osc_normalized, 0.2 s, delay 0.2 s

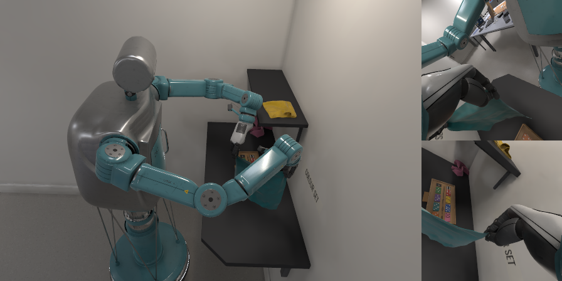R 634 -94 269, 0 0 -100, 65 76 0, 0, tips 13 44 124, 22 49 125, 4 49 126. L 448 14 270, 0 0 -100, 34 94 0, 0, tips 9 -53 118, 20 -40 120, 11 -60 128. Base. Camera 345 -793 961, 0 79 -61, 100 2 3

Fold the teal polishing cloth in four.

[0.000, 0.000, 0.000, 0.000, 0.000, 0.000, 0.99, 0.000, 0.000, 0.000, 0.000, 0.000, 0.000, 0.000, 0.000, 0.000, 0.000, 0.000, 0.000, 0.000, 0.000, 0.000, 1.00, 0.000, 0.000, 0.000, 0.000, 0.000, 0.000, 0.000, 0.000, 0.000, 0.000, 0.000, 0.000]
